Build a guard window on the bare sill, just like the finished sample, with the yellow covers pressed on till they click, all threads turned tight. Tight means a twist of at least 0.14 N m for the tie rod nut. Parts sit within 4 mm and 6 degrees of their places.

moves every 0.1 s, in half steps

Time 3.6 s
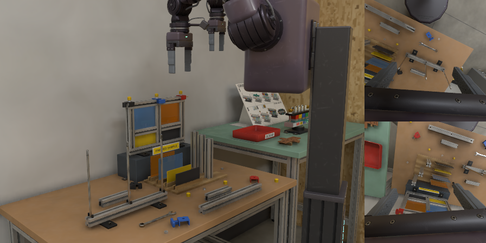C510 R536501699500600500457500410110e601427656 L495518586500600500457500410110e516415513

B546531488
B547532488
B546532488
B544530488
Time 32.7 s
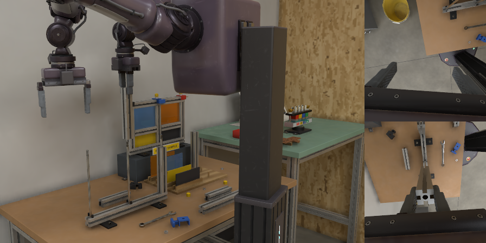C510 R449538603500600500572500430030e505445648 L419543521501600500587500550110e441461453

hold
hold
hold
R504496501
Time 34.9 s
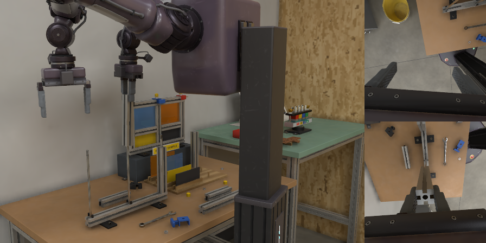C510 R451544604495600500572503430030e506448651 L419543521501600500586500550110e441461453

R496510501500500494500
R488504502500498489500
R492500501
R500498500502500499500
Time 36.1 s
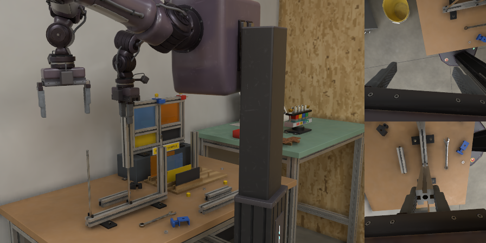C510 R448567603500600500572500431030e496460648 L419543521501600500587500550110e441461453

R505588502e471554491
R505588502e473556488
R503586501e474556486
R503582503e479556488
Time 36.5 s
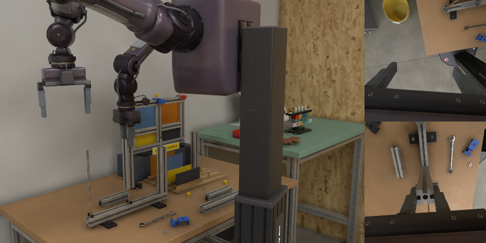C510 R449587603500600500572500431030e490472646 L419543521501600500587500550110e441461453

R503564503e483546487
R505546502
R505530502
R505522502e497528499 Le499498503
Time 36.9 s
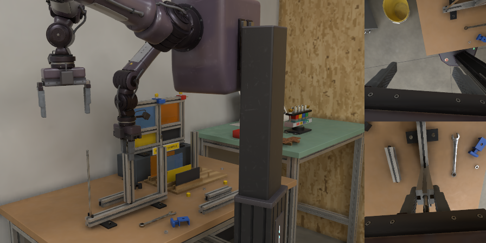C510 R449599603500600500572500431030e487480644 L419543521501600500586500550110e441460453

hold
R505500502
hold
hold
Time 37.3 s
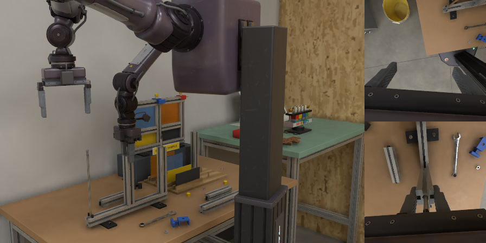C510 R449601603500600500572500431030e488482645 L419543521501600500587500550110e441460453

R505502502500500500514
hold
hold
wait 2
R502498499
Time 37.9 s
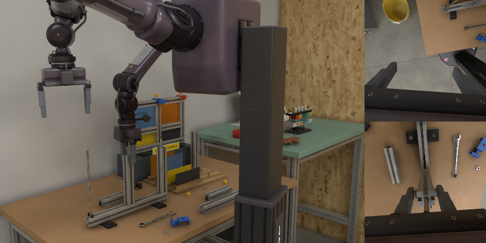C510 R449601604500600500572500431044e488482645 L419543522501600499587500550110e441460453

R502492499
R504474499
R504452501500500500506
R509426514501492497500
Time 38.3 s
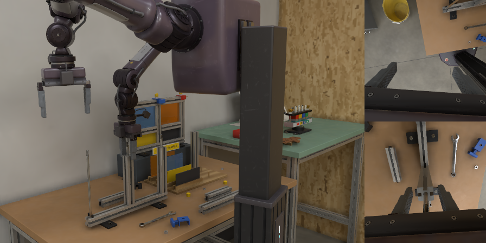C510 R449596604500600500572500431050e489479646 L419543521501600500587500550110e441460453

R517412532503482497500
R536430566503472497500e543438532
R552460596505468496500e562460550
R557474609505466496500e579498568
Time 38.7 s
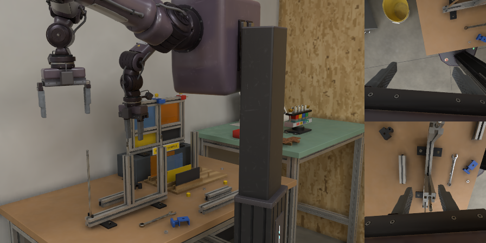C510 R455581617502600504584500446050e499467654 L419543521501600500587499550110e441461453

R558478611505464496500e588514569
R558484611506464498500e591516560
R555488610508466497500e592520551
R557498609508466497500e593526542
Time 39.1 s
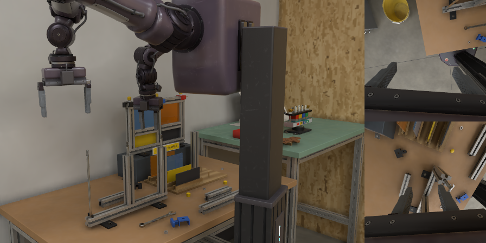C510 R467577642502600508595500470050e520470669 L419543522501600500587500550110e441461453

R557508609508466497500e595530535
R556512612508464499500e591528525
R556512614508464499500e591526517
R556512612508466499500e588528510
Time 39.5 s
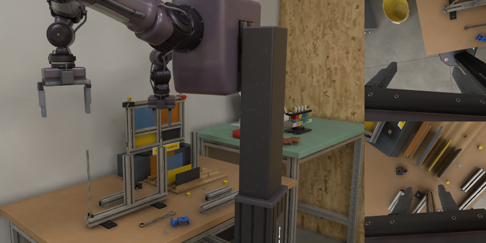C510 R479580667500599514600500497050e542476675 L419543522501600500587500550110e441461453

R555512610509466501500e588534503
R555510610507464502500
R555510610507464502500
R553510609510464503500
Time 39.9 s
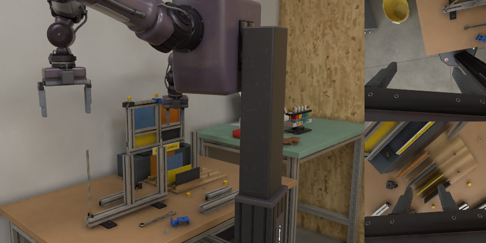C510 R490582689496598518598500520050e561482674 L419543522501600500587500550110e441461453

R553510609510464503500
R553510609508464504500
R552510607508466504500
R554510606508466504500
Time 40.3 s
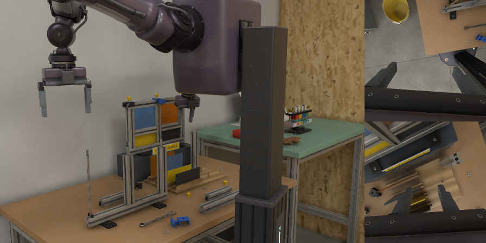C510 R503585717488597522588500548050e571484672 L419543522501600499587500550110e441461453

R551512605506464504500
R544522591506468504500
R532534567506474504500
R518540534505482502500
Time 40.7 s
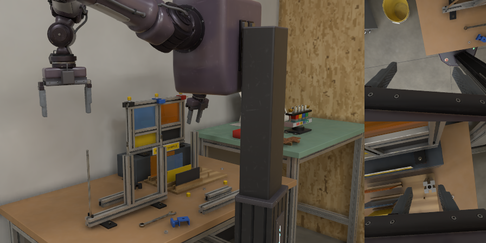C510 R513591738480596521574501567050e569486673 L419543522500600499587500550110e441461453

R505536509503490501500
R501520496
R501504496
R501498496502500499500
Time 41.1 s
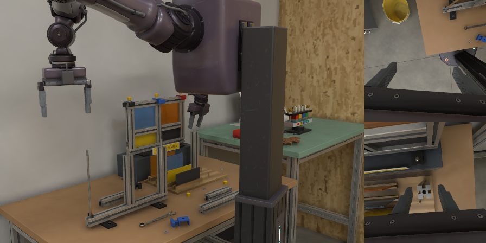C510 R513597739478595521571500571050e566488673 L419543522501600499587500550110e441461453

hold
hold
hold
hold
R499496496
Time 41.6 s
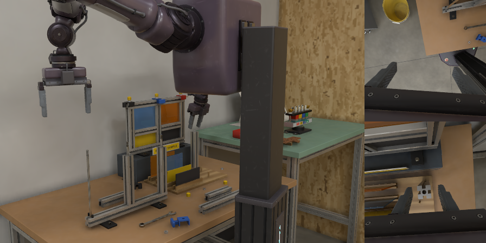C510 R513597739479595522571500571050e566488673 L419543522501600499587500550110e441461453

R498496494
hold
hold
R499520496
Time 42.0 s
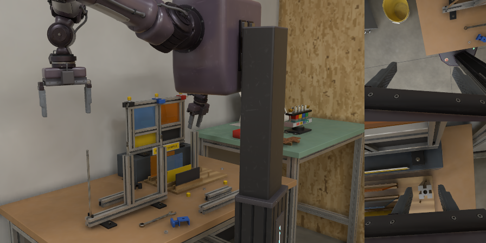C510 R513597739478595522571500571050e566488673 L419543522501600499587500550110e441461453

R497544497500498500500e473528503
R499546498
R501536497
R499518496501500502500
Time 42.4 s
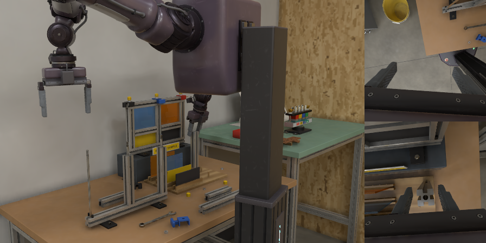C510 R512607739478595521570500571050e561493674 L419543522501600499587500550110e441461453

hold
hold
R501496497500500500460
R501498497500500500460
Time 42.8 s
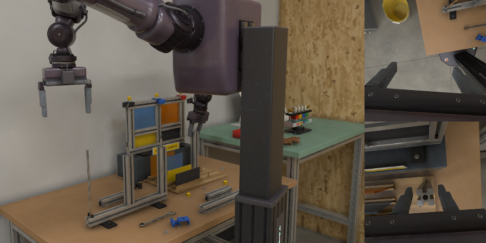C510 R512607739478595521570500571050e561493674 L419543522500600499587500550110e441461453

R501500497500500500460
hold
R501496497502500499460
R501496497502500499466
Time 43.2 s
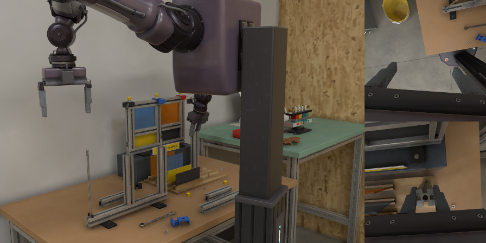C510 R512607739478595522570500571030e561493674 L419543522501600499587500550110e441461453

R501496497
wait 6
R501494497
hold
hold
R501470497
R500442494500498500500
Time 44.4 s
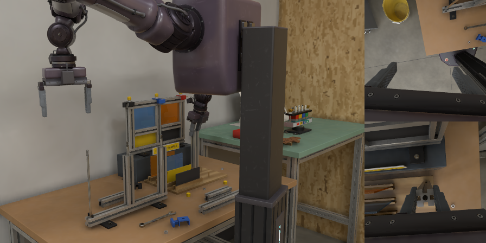C510 R512605739478595522570500571030e563492674 L419543522501600499587500550110e441461453

R490418476500490500500
R473404454501480502500
R458410428499474503500
R446426406498472501500
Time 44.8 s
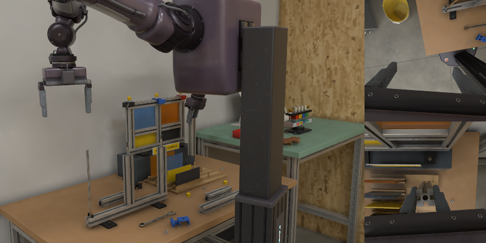C510 R507587730475595519560500580030e574486671 L419543522501600499587500550110e441461453

R440436400500472500500
R439440398501472502500
R438448395498472501500
R439456390498472501500
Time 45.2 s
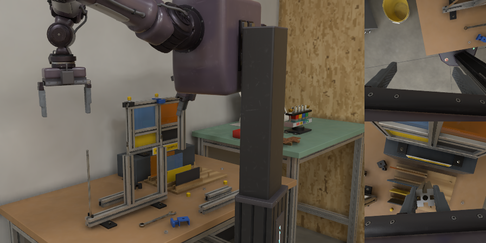C510 R496575711472595514544499590030e579485669 L419543522501600499586500550110e441461453

R438462388498470501500
R438464388498470501500
R435464387500472500500e459488516
R438466388500472500500e449484518 Le496504501
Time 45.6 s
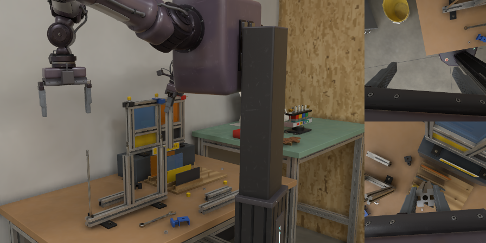C510 R480566684470595506521500598030e573484671 L419543522501600499587500550110e441460453

R439466390498472501500e440482517
R439466390498472501500
R440466389501472502500
R440466389501472502500
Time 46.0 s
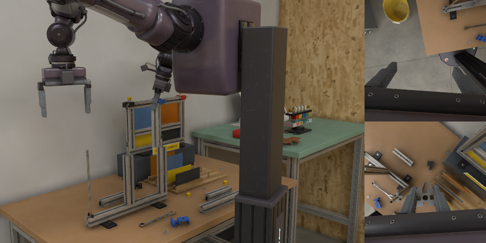C510 R466560659469595500499500600030e559480675 L419543522501600499586500550110e441461453

R440466389500472500500
R440466389500472500500e400474499
R440466389498472501500e399472491
R441466391498472501500e398470480
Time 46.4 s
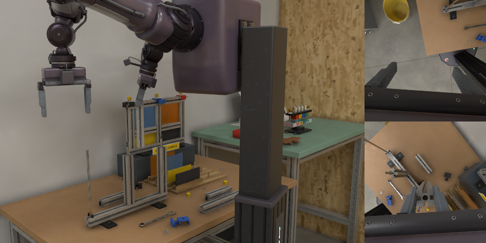C510 R453553635470595493478500597030e538475674 L419543522501600499587500550110e441461453

R442466393501472502500
R442466393501472502500
R441466391498472501500
R442466393498472501500
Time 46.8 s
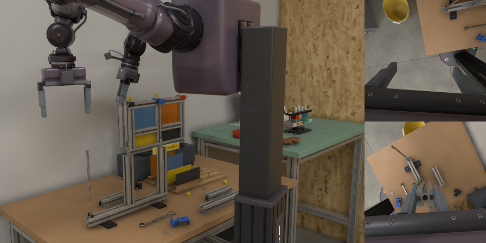C510 R439546611473595486457501590030e515470666 L419543522501600499587500550110e441461453

R444464393501472502500
R444464394501472502500e414476428
R447468402499474503500e426476426
R452472411499476503500
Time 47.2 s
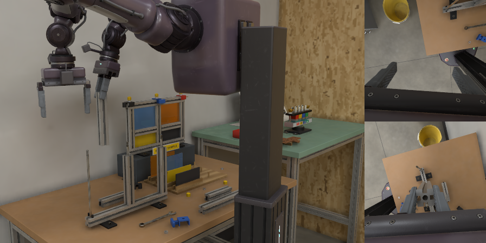C510 R426539587476595481439501579030e496465651 L419543521501600499587500550110e441461453

R462478426501480502500
R471486442500484500500
R479496459498488501500
R486502471499492503500
